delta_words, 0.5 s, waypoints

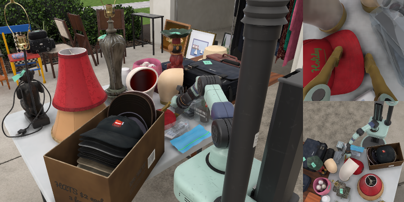R 78 625 1110, -45 73 52, 87 48 8, 54. Camera 1399, -1 45 89, 100 2 0

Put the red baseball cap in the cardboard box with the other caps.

R left 3 down 1 tipaway 0
